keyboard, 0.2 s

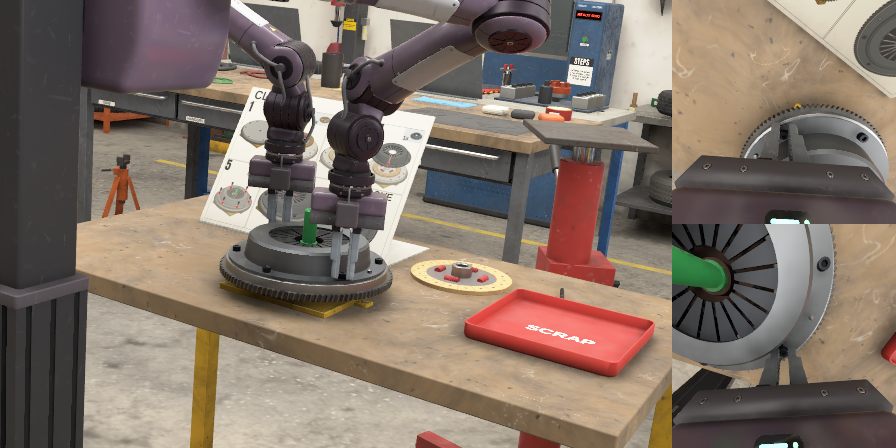R 48 426 1411, 0 100 0, 100 0 -7, 11. L -63 426 1626, -1 100 1, 100 1 -7, 12. Base. Camera 1296, 2 24 97, 100 -9 0

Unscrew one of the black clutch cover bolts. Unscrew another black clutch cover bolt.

R> d2 w1 q22 x11 L> a2 q22 x12
